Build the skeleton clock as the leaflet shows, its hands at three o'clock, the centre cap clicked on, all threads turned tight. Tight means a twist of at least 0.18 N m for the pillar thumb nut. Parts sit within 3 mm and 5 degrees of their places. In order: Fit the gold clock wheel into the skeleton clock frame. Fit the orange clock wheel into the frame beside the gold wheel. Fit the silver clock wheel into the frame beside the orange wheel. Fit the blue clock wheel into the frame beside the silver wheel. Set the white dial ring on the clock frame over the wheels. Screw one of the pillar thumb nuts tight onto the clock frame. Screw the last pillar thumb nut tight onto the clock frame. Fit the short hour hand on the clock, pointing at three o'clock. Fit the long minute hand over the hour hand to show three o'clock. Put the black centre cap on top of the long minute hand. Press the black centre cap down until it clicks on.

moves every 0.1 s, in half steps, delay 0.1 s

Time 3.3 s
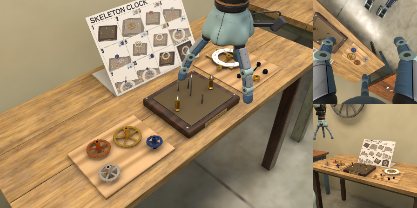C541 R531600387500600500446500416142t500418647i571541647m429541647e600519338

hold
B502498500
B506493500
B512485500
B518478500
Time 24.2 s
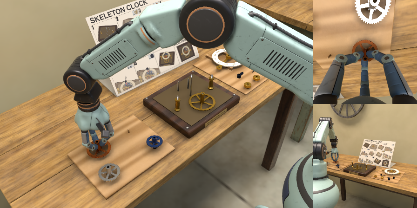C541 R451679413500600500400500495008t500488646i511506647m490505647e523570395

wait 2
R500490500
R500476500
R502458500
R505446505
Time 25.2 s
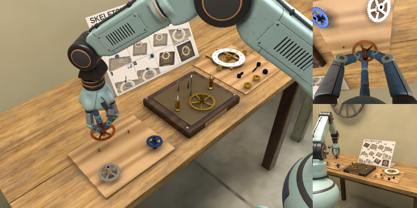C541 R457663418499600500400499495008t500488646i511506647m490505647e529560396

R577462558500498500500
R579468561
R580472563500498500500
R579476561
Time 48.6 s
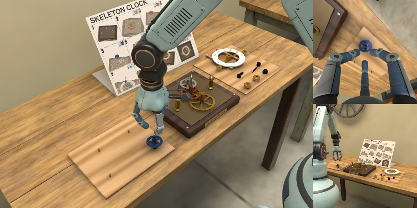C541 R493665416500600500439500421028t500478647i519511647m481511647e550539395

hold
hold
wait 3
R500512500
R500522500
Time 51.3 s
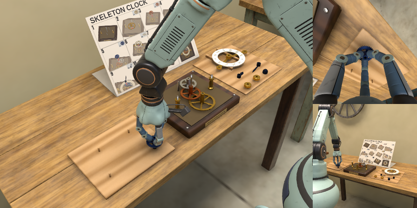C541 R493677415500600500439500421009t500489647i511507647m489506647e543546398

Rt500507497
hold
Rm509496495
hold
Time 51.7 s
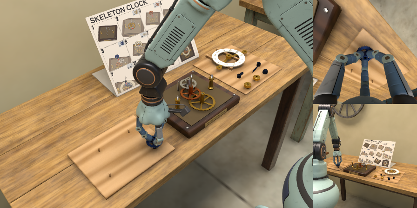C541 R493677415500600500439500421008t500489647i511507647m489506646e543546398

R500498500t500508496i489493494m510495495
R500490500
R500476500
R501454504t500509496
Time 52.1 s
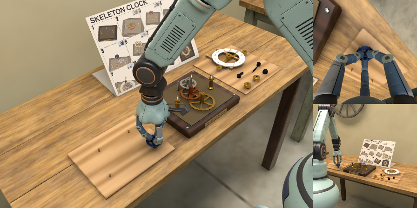C541 R493676415500600500439500421008t500489647i512506647m490506646e543545398

R505434515i488493493m510495494
R515430539i487492493m511495494
R523434565t500510495i486492492m512494493
R528450584
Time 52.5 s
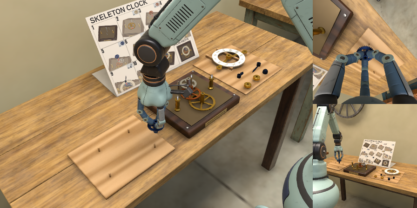C541 R496663421500600500439500421008t500489647i512506647m490506646e551539397

R530462595500502500500
R534474597i487492492
R534482597500500500500
R533490601500500500500
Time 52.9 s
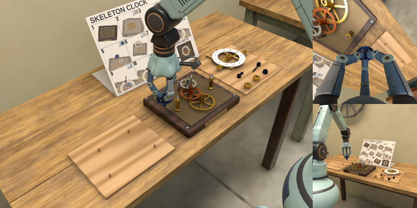C541 R503655442500600499438499421008t500489647i512507647m490506646e557537403

R533496599500502500500
R535502600
R532506595
R527510580500500500500
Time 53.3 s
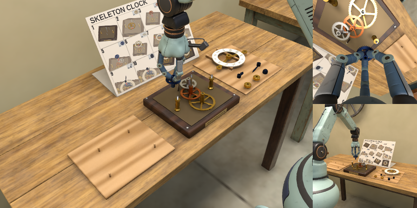C541 R510654464499600498438498422008t500489647i512506647m490506646e559540412

R521514565
R513514539
R507512519
R503508507
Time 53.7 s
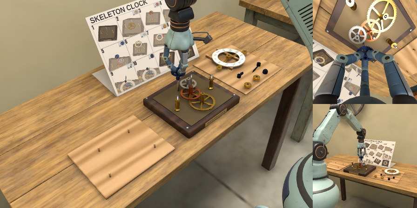C541 R514657476499600498438498422008t500489647i512506647m490506646e559545420

R502504502
hold
hold
hold
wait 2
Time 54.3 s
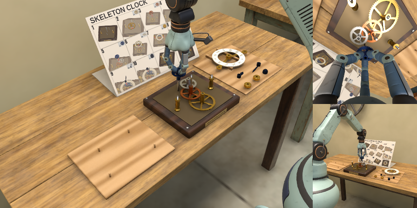C541 R514658476499600498438498422008t500489647i512507647m490506646e558546421

R498502500500502500500
R498506500501504496500
R498510502
R498510502i487491492m512495494
R500510500500500498500
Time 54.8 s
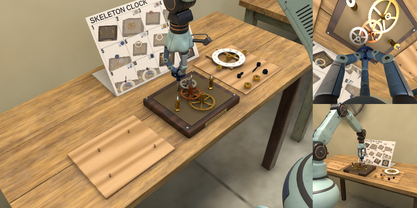C541 R514659476501600498437499423008t500489647i512507647m490506646e557547421

R500512500
R500512500
R500512500
R500510500
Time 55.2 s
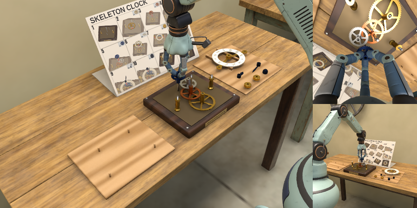C541 R514662476502600499437500423008t500489647i512506647m490506646e556548422

R500510500
R500510500
R500510500
R500512500
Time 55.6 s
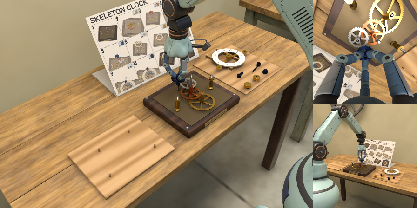C541 R514664476502600499437500423008t500489647i512506647m490506646e556549423

R500512500
R500510500
R500510500
R500512500
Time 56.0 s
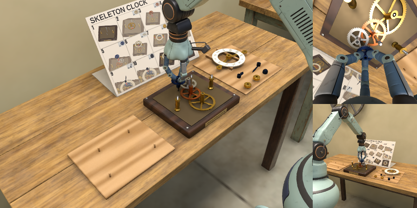C541 R514667476502600499437500423008t500489647i512506647m490506646e555551424

R500510500
R500510500
R500510500
R500512500
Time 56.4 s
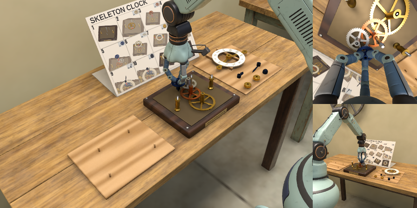C541 R514669476502600499437500423008t500489647i512506647m490506646e554552424

R500512500
R500510500t501510495i486492492m511494494
hold
R500500500
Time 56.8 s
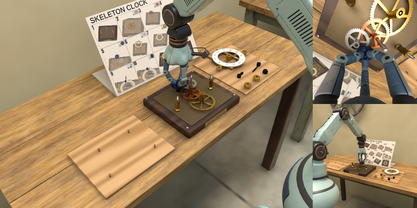C541 R514671476502600499437500423008t500489647i512506647m490506646e554553425

hold
hold
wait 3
R500498500t501506497i491495495m507497497
Rt500502499i498499499m502499499
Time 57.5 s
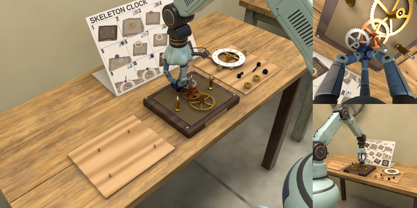C541 R514671476502600499437500423008t500489647i512506647m490506646e554553425

Rt500498500i501501500m499501500
Rt500496500i503501500m497502500
Rt500493500i505503500m494503500
Rt500493500i505503500m494503500
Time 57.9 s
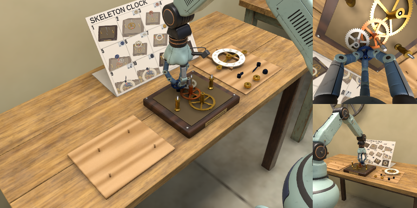C541 R514671476502600499437500423014t500486647i514508647m488507647e554553425

Rt500496500i503502500m496502500
R500498500i500501500
R500488500
R500476500t500498500i501501500m498501500
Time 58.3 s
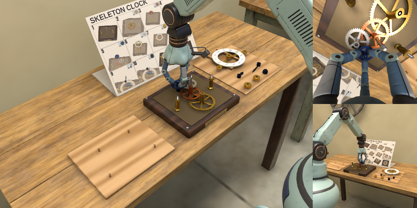C541 R514670476502600499437500423023t500481647i517510647m483510647e554552425

R504458503
R510442510500498500500t500496500i504502500m496502500
R527436529500494500500
R545444546500492500500t500495500i504502500m496502500
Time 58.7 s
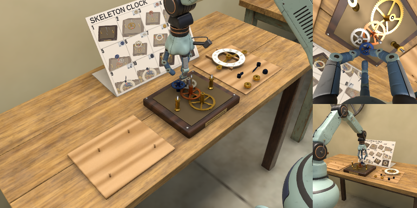C541 R515660478502600499437500422029t500478647i519511647m480511647e557548422

R558460561500490500500
R567476571500486500500
R568492573500486500500
R570502575500486500500
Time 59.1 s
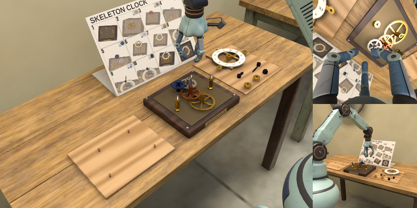C541 R528653492501600499445500417036t500474647i522513647m477513647e563546426

R572510576500486500500
R570514573502486500500
R570520573502486500500
R568524573502486500500
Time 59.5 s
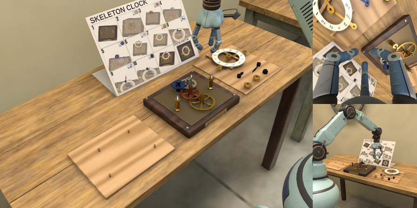C541 R544655508501600499454499411036t500473647i522513647m477513647e569552435

R566528573502486500500
R568532573502486500500
R564534566502488500500
R560538561502490500500
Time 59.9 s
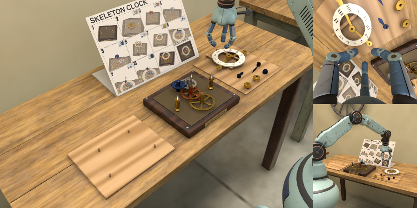C541 R561662525500600499465499406036t500473647i522513647m477513647e577564448

R546536549502492500500
R534532536502492500500
R521524522
R510518510
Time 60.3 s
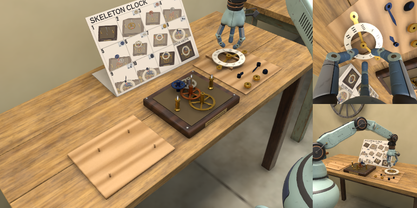C541 R568669534500600499470499405036t500473647i522513647m477513647e581572454

R503510505
hold
hold
hold
R500500500
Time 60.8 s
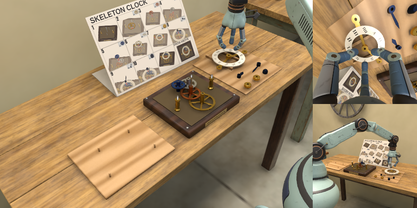C541 R569671534500600500470500405036t500473647i522513647m477513647e581575455

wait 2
R500510500
R500522500
R498532500
R498536500
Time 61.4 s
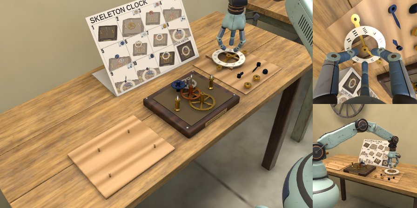C541 R569673534500600500470500405036t500473647i522513647m477513647e581576456

R500538500
R500534500
R500526498
R500516500
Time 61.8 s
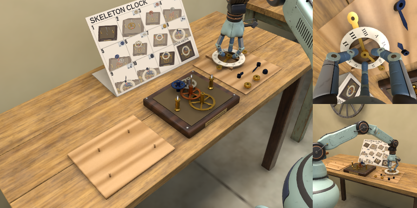C541 R569682534500600500470500405036t500473647i522513647m477513647e581581458

R500508500
hold
hold
hold
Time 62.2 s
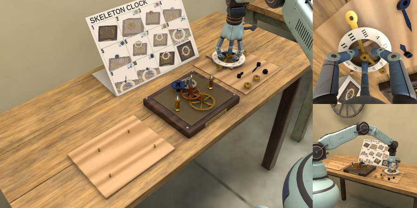C541 R569683534500600500470500405036t500473647i522513647m477513647e581581458

R500502500t500505500i495497500m505498500
hold
Rt500505500i495497500m505497500
Rt500505500i494497500m505497500
Rt500505500i494497500m505497500
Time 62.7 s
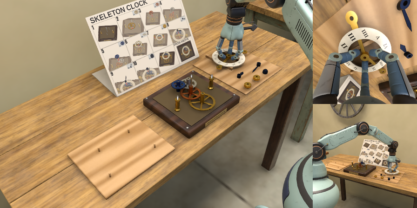C541 R569683534500600500470500405026t500478647i518510647m482511647e581581458

Rt500505500i494497500m505497500
Rt500505500i498499499m505497500
Rt500505500m500500499
Rt500503498i493496496m505497497
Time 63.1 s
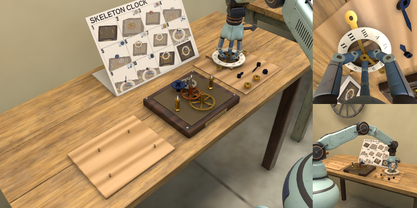C541 R569683534500600500470500405018t500483647i515509648m485509648e581581458

Rt500507496i487492494m510494494
Rt500510494i483490491m516491491
hold
Rm515492492
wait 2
R500490500
R498476498
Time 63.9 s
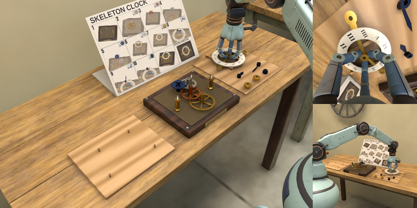C541 R569683534500600500470500405016t500484646i513508647m486508646e581581458

R495456493
R490436486
R478430466
R465428447
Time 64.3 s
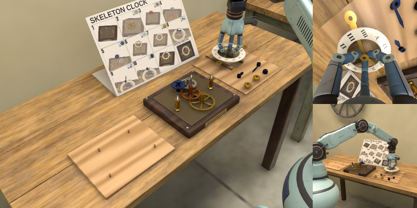C541 R568675533500600500470500405016t500484646i513507647m486508646e581575455

R456438436
R452444429
R449454422
R449460422
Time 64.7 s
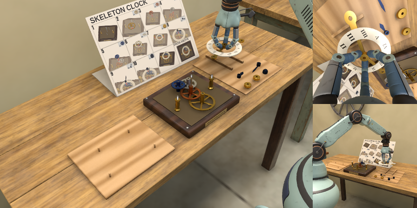C541 R559661520500600501470500405016t500484646i513507647m486508646e576559444

R449464422
R445468419
R445472417
R445476417
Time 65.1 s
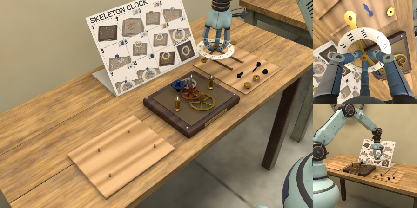C541 R546653500500600501470501405016t500484646i513507647m486508646e571544428

R445480417
R443484417
R445490419
R450498424
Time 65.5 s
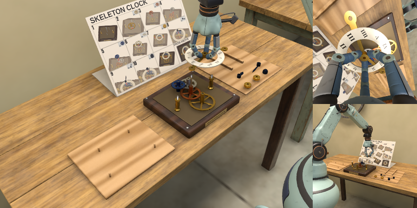C541 R534649482500600501470501405016t500484646i513507647m486508646e568538417

R458506436
R468514452
R481516472
R492514488t500511495i485492492
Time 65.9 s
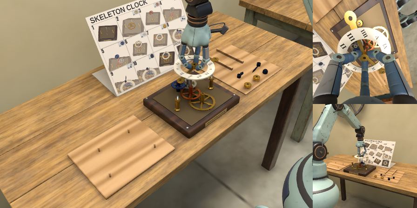C541 R526651470500600501470501405016t500484646i513507647m486508646e566536413

R499508496
R500504498
R500500500
hold
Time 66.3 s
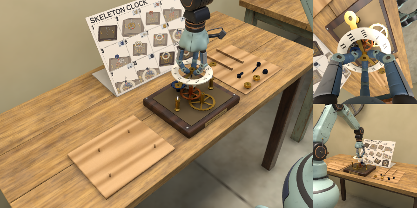C541 R525653468500600500470500405016t500484646i513508647m486508646e565537413

hold
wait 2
R500500500
R498504500496500499500
R498508500496502497500
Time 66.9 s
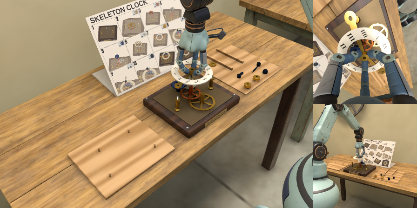C541 R525653468500600500470500405016t500484646i513508647m486508646e565537413

R500510502
R500510500
R502510500
R500510498
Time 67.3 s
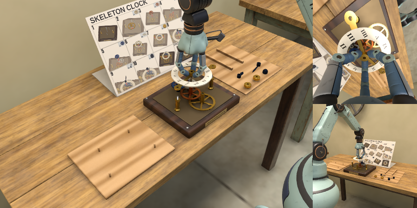C541 R525656468501600498469499405016t500484646i513508647m486508646e564539415

R500510500
R500510500
R500510500
R500510500
